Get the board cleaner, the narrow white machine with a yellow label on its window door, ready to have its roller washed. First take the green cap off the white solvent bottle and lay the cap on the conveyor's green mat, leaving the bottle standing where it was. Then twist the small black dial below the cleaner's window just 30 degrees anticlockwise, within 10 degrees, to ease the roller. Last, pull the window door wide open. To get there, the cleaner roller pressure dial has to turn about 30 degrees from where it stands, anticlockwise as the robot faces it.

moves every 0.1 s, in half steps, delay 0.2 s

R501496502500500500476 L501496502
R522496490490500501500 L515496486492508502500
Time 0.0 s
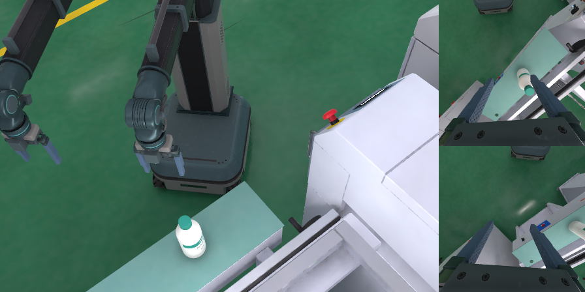C556 R356756416499600500599501485080e361693440 L440756403500600501599500485080e445693428

R554492469474500503500 L537494461482518503500
R577486456462500504500 L551492444474526505500
R583480454458500505500 L552488442472528506500
R580474457460500505500 L545486446473530507500
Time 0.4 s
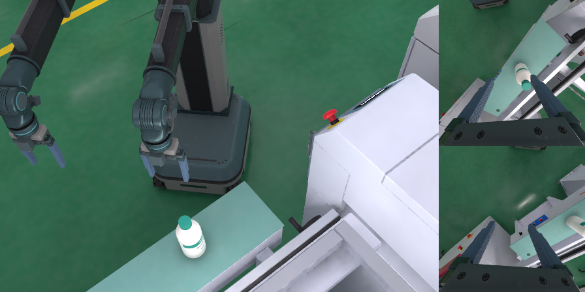C556 R363756411498599489599500485065e365693442 L445756398498600493597500477080e448693428

R578468458460500505500 L538482450474530509500
R580462459460500505500 L533480454474528511500
R581456461458500507500 L530476457475528513500
R580450466460498507500 L523474463477528513500
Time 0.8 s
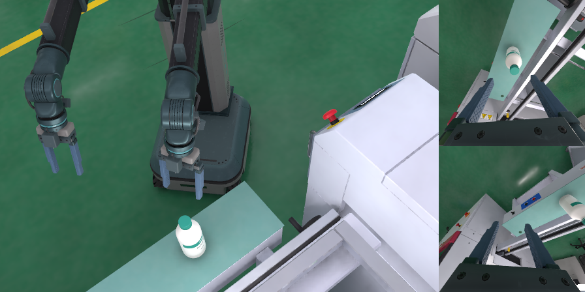C556 R379751402494592461599500485056e382693450 L454754386488596476590500457080e461693427

R583446469460498505500 L520472467477530515500
R581440471460500505500 L517470472478530517500
R580436476460500505500 L514466477478528517500
R582432482460500505500 L510464485480528518500
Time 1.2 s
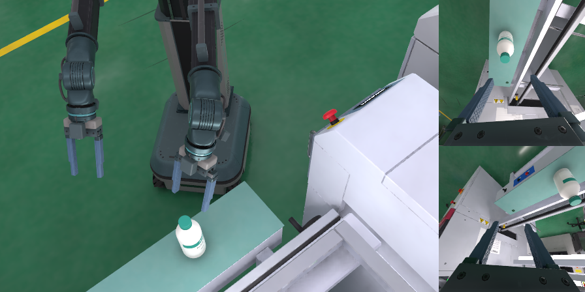C556 R396742394491577437599500485056e398693458 L459750378472589464579500439080e474693426

R583426485460500505500 L510462491480528518500
R585422491460500505500 L510460497481528520500
R584420496460498505500 L509456502483530521500
R584416502460500505500 L510454508484530523500
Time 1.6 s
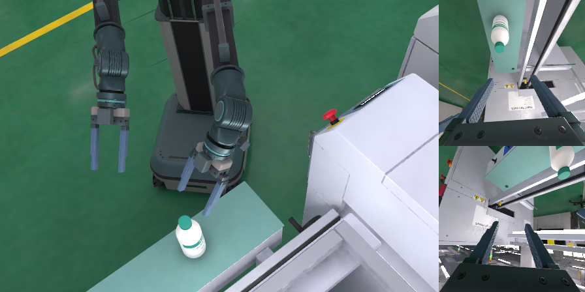C556 R413729390488556418599500485056e414693465 L461743374454579460565500424080e486693425

R583414506460500507500 L510454514486528523500
R584412512460500507500 L512452522488528524500
R583412516460500505500 L513450525488530524500
R583412521462500504500 L517448531488530526500
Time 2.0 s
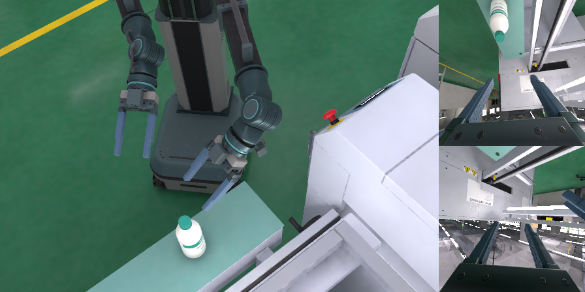C556 R432713390486530406599501486056e430693472 L464735376434565463548500412080e499693424

R582412525462500504500 L520446536490528525500
R558432523470500504500 L515456531493522521500
R525462514 L507476517
hold
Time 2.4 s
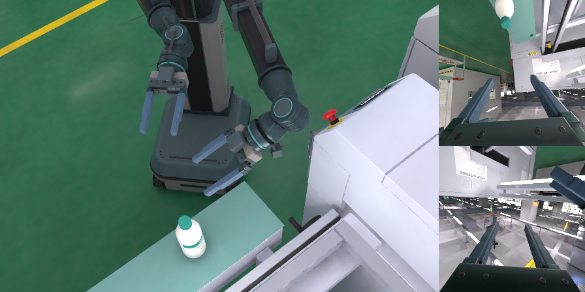C556 R450696394487504401599500486056e445693478 L468725382417550474529500404080e512693423

hold
hold
hold
hold
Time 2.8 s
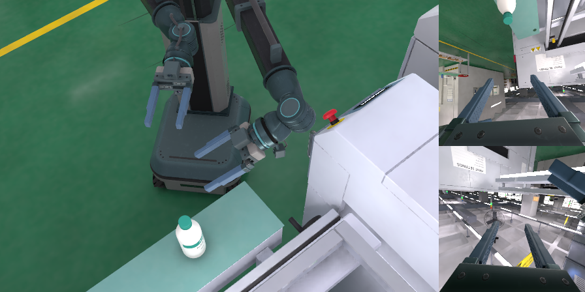C556 R451694394486500401599500486056e448693479 L468724383415548476527500404080e515693422

R495494505
hold
R495494505
R497494505500500500500
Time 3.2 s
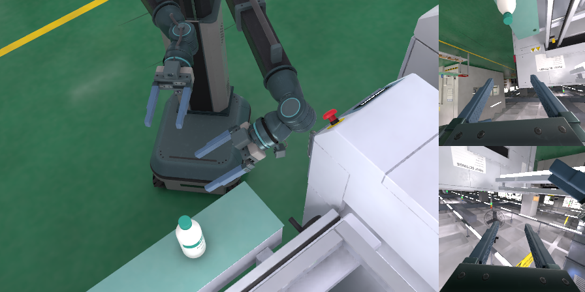C556 R451694395486500401599500486056e448693479 L469724383415548476527500404080e515693422

hold
R499496502
R497498503 L497498503
R497504503e499508498 L497504503e500508500
R497512503e499516498 L499512502e500516500
R499520502e501526498 L499520502e502526499
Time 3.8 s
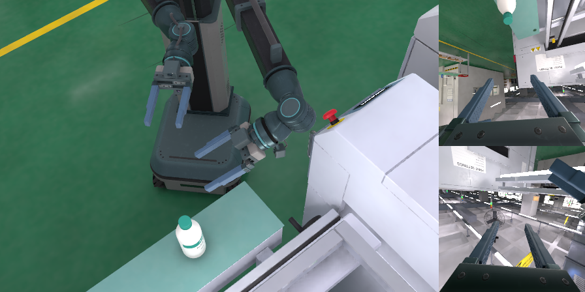C556 R451694395486500401599500486056e448693479 L468724383415548476527500404080e515693422

R499528502e499532498 L499528502e500532500
R499536502e500538500 L497536503e500538500
R497544503e500544500 L497542505e498544499
R497550503e500546500 L497550503e498546499
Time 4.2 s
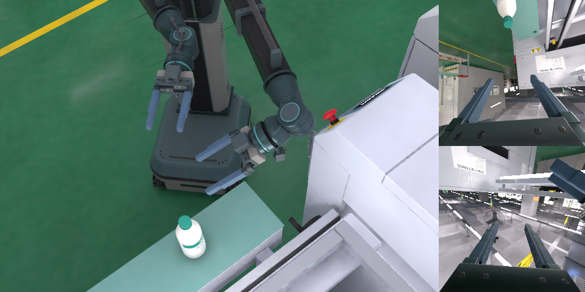C556 R451698395486500401599500486056e448698479 L468728383415548476527500404080e515698422

R497554505e500546500 L499556502e497546497
R497552505e500546500 L499552502e497546497
R499548502e499546498 L499548502e499546498
R499548502e499546498 L499548502e499546498
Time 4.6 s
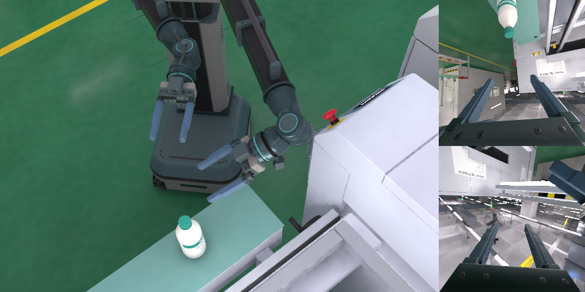C556 R451709395486501401599500486056e448708479 L468739383416549477527500404080e514708422

R499548502e499546498 L499548502e499546498
R497546503e500546500 L497546503e500546500
R497546503e499546498 L497546505e500546500
R497546503e499546498 L499546502e500546500
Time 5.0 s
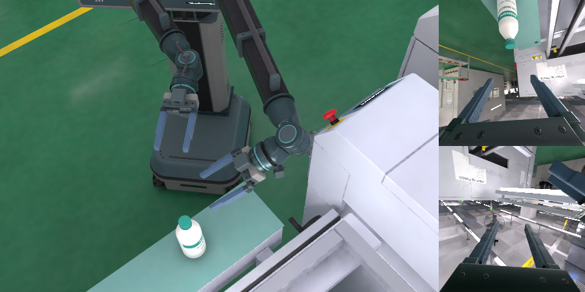C556 R451719395486502401599500486056e448718479 L468749383416549477527500404080e514718422

R499546502e500546500 L499548502e499546498
R499546502e500546500 L499548502e499546498
R499548502e500546500 L497548503e498546499
R497548505e500546500 L497548503e499546498
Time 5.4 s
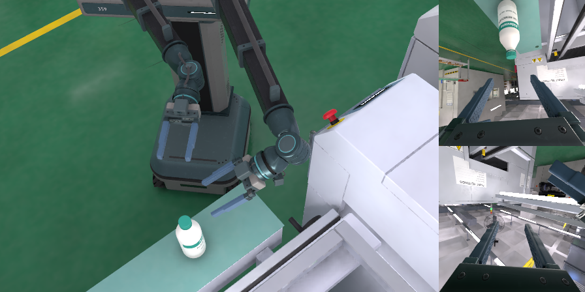C556 R451729395486501401599500486056e448728479 L468759383416549477527500404080e514728422

R497548503e500546500 L499548502e499546498
R497548503e499546498 L499548502e499546498
R499548502e499546498 L499548502e499546498
R499546502e500546500 L499548502e499546498
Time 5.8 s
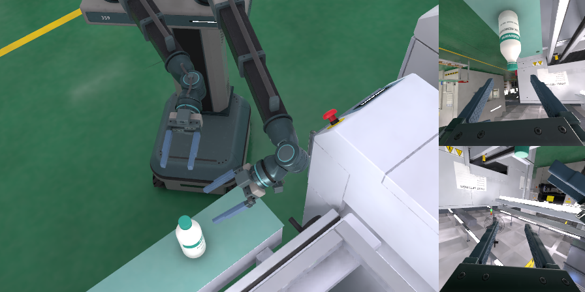C556 R451738395486502401599500486056e448738479 L468768383416549477527500404080e514738422

R499546502e500546500 L499546502e499546498
R499544502e500546500 L499546502e500546500
R497546503e500546500 L499548502e499546498
R497548503e500546500 L499548502e498546499
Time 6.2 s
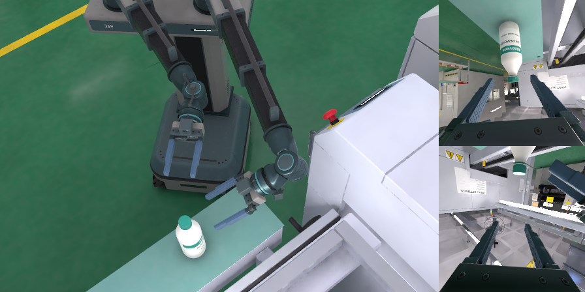C556 R451749395486502401599500486056e448748479 L468779383416549477527500404080e514748422

R497548503e500546500 L497548503e498546499
R499546502e500546500 L497546503e499546498
R499546502e500546500 L499548502e499546498
R499546502e500546500 L499546502e499546498
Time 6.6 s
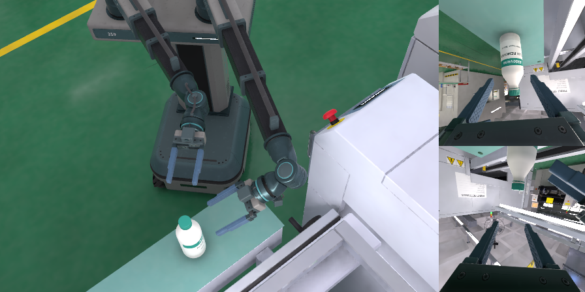C556 R451759395486502401599500486056e448758479 L468789383416549477527500404080e514758422

R499546502e500546500 L499548502e499546498
R499546502e500546500 L499546502e500546500
R499540502e500546500 L499540502e502546499
R499532502e500544500 L499532502e504544499
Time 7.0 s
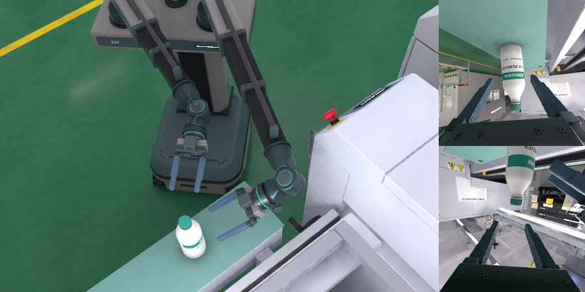C556 R451769395486501401599500486056e448768479 L468799383416549477527500404080e514768422

R497524503e500534500 L499524502e502534499
R497514503e500520500 L499514502e500520500
R497506503e500510500 L499506502e499510498
hold
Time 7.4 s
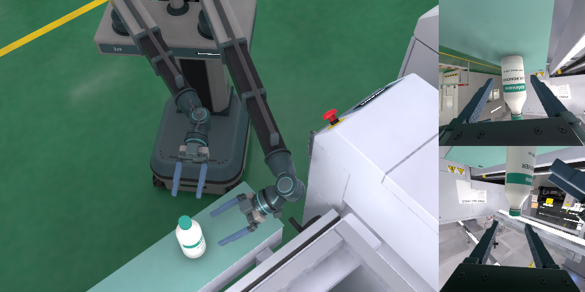C556 R451776395486500401599500486056e448777479 L468806383415548476527500404080e515777422

R499496502
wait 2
R500496479 L476496494
R500496454 L451496489
R498496440 L438496484
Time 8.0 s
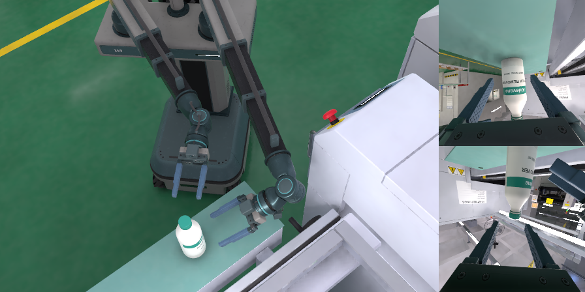C556 R451778395486500401599500486056e448778479 L468808383415548476527500404080e515778422

R499496442 L441496483
R499494444 L442494485
R495496445 L442496487
R494496454 L451496489
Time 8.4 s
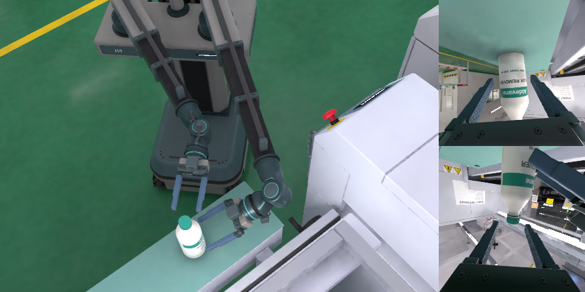C556 R451778384486500401599500486056e449778469 L458808380415548476527500404080e506778419

R495494468 L465496493
R496494487 L482494497
R497494497 L492494500
hold
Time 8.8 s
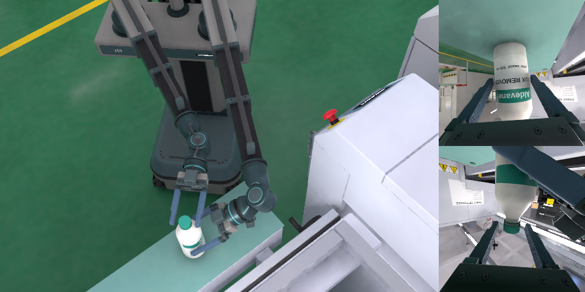C556 R450778374486500401599500486056e449778459 L448808377415548476527500404080e497778417

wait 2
L499496502
R497496505500500500460 L497496503500502500460
R497496505500500500460 L497496503500502500460
R499496502500500500460 L499496502500500500460
L499496502500500500460
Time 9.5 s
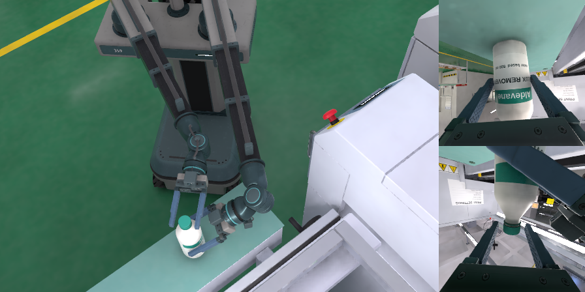C556 R450778373486500401599500486056e449778458 L447808377415548477526500404080e496778416

L499496502500500500490
R499494502500500500460 L499496502500500500490
R499494502499500498467 L499496502500500500490
hold
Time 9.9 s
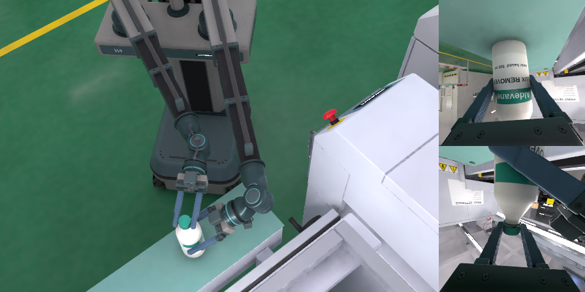C556 R450778373486500401599501486033e449778458 L447808377415548477526500403069e496778416

R499496502500496500500
R501494502500482500500
R503494503499468498500
R503494503500458500500
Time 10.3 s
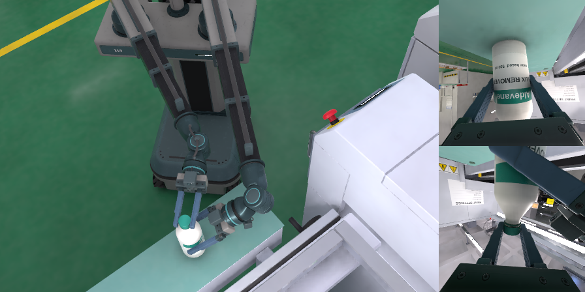C556 R450778373487500401599500487033e448778458 L447808377415548477526500404069e496778416

R503494503498456501500 L499496502
R503494503500456500500
R503494503500458500500
R501494504500458500500
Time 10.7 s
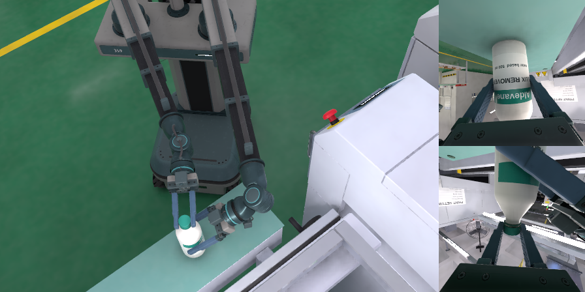C556 R451778373512500401599500512033e436778459 L447808377415548476527500404069e496778417

R502494506498460501500
R502494506498460501500
R502494506499458498500
R499492504499458498500
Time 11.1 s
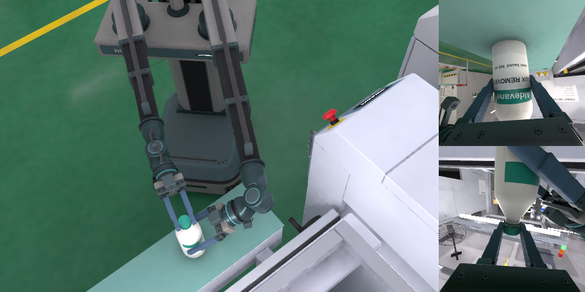C556 R452778373540500409591500540033e421778455 L447808377415548477526500404069e496778416

R499492504498458501500
R500492506498458501500
R500492506498460501500
R499492504498460499500
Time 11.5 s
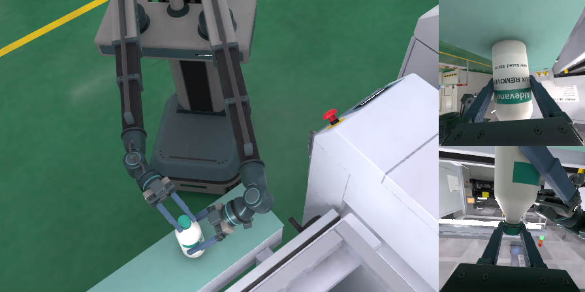C556 R453779374566500425575500566033e409778446 L447808377415548477526500403069e496778416

R499492504498458499500
R497492505498460499500
R497492505498460499500
R497492505498460499500
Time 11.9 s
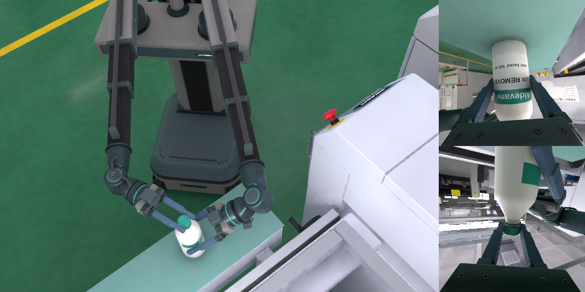C556 R454779375585500447553500585033e399778433 L447808377415548477526500403069e496778416

R495494505498458499500
R495494505498458499500
R495494505498462499515
R495494504498474499500
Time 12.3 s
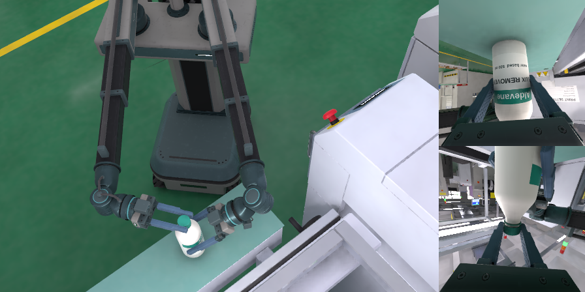C556 R454779376597500475525500597033e393778417 L447808377415548477526500403069e496778416

hold
hold
hold
hold
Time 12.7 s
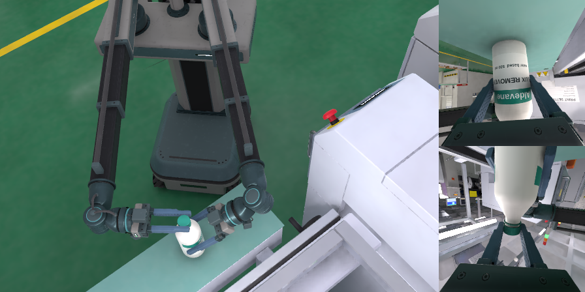C556 R454779377600500494506500600033e392778406 L447808377415548477526500403069e496778416

R501494502500502500500
R500494500500516500500
R499494498500530500500
R500494500500540500500
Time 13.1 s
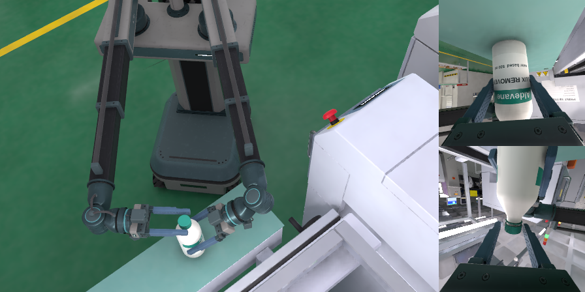C556 R454778376600500493507500600048e391778406 L447808377415547477526500403069e496778416

R499494498500542500500
R498494499500542500500
R495496497500542500500
R495496497500542500500
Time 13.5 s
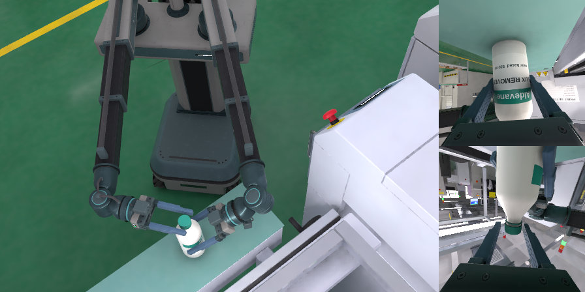C556 R454778376595500469531500595048e394778420 L447808377415548477526500403069e496778416

R498496499500542500500
R498494499500542500500
R498494499500542500500
R495496497500542500500
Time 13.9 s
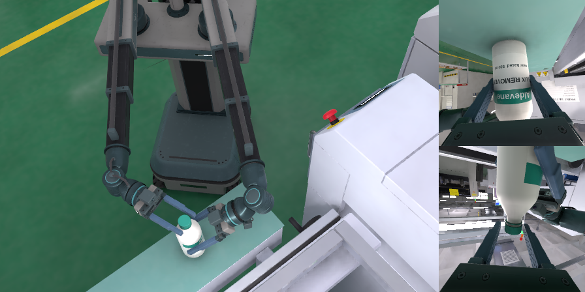C556 R453778375582500442558500582048e400778436 L447808377415548477526500403069e496778416

R494496500500542500500
R494496500500542500500
R496496499500542500500
R496496499500542500500
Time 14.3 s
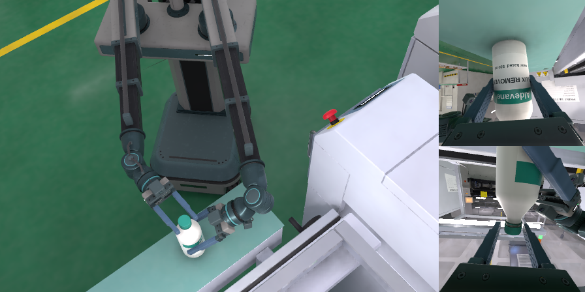C556 R452778374561500421579500561048e411778448 L447808377415548477526500403069e496778416

R494496500500542500500
R494496502500542500500
R494496502500542500500
R494494502500542500500
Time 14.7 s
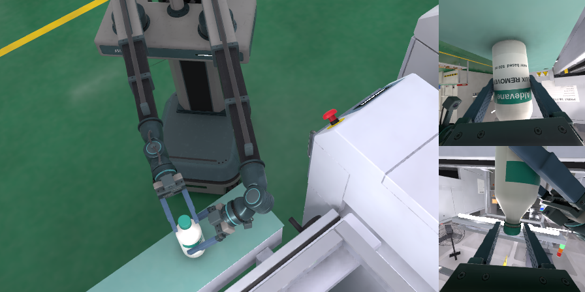C556 R452778373535500406594500535048e424778456 L447808377415548477526500403069e496778416

R492496502500542500500
R492496502500542500500
R494496502500540500500
R497496503500528500500
